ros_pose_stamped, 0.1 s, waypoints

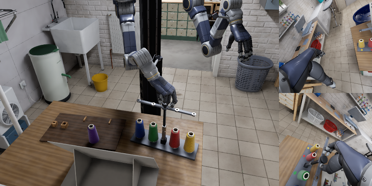R 599 -151 1148, 0 -1 -100, 71 70 -1, 35, tips 14 22 125, 24 72 125, 6 72 126, -10 40 66, -21 39 59. L 514 233 1295, 0 0 -100, -100 0 0, 96, tips 15 12 123, 21 -106 124, 4 -106 125, -13 -107 122, -28 -104 102. Base. Camera 1337 -452 1756, -80 19 -57, 26 96 -4
right_pose: {position: {x: 0.5993, y: -0.1510, z: 1.1481}, orientation: {x: 0.386, y: 0.922, z: -0.005, w: 0.004}}
right_gripper: {position: 0.0355}
right_thumb: {thumb_x: 0.0144, thumb_y: 0.0216, thumb_z: 0.1247}
right_index: {index_x: 0.0237, index_y: 0.0720, index_z: 0.1254}
right_middle: {middle_x: 0.0059, middle_y: 0.0721, middle_z: 0.1256}
right_ring: {ring_x: -0.0098, ring_y: 0.0405, ring_z: 0.0663}
right_little: {little_x: -0.0215, little_y: 0.0392, little_z: 0.0592}
left_pose: {position: {x: 0.5142, y: 0.2332, z: 1.2954}, orientation: {x: 0.707, y: -0.707, z: 0.000, w: 0.001}}
left_gripper: {position: 0.0960}
left_thumb: {thumb_x: 0.0150, thumb_y: 0.0120, thumb_z: 0.1231}
left_index: {index_x: 0.0211, index_y: -0.1057, index_z: 0.1242}
left_middle: {middle_x: 0.0040, middle_y: -0.1062, middle_z: 0.1253}
left_ring: {ring_x: -0.0126, ring_y: -0.1069, ring_z: 0.1215}
left_little: {little_x: -0.0282, little_y: -0.1044, little_z: 0.1022}
base: {forward: 0.0000, left: 0.0000, turn_left: 0.000}

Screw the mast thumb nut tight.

right_pose: {position: {x: 0.5991, y: -0.1499, z: 1.1484}, orientation: {x: 0.162, y: 0.987, z: -0.002, w: 0.001}}
right_gripper: {position: 0.0343}
right_thumb: {thumb_x: 0.0145, thumb_y: 0.0224, thumb_z: 0.1248}
right_index: {index_x: 0.0237, index_y: 0.0706, index_z: 0.1254}
right_middle: {middle_x: 0.0059, middle_y: 0.0706, middle_z: 0.1256}
right_ring: {ring_x: -0.0098, ring_y: 0.0405, ring_z: 0.0664}
right_little: {little_x: -0.0212, little_y: 0.0392, little_z: 0.0593}
left_pose: {position: {x: 0.5143, y: 0.2335, z: 1.2952}, orientation: {x: 0.707, y: -0.707, z: 0.000, w: 0.001}}
base: {forward: 0.0004, left: 0.0002, turn_left: 0.001}
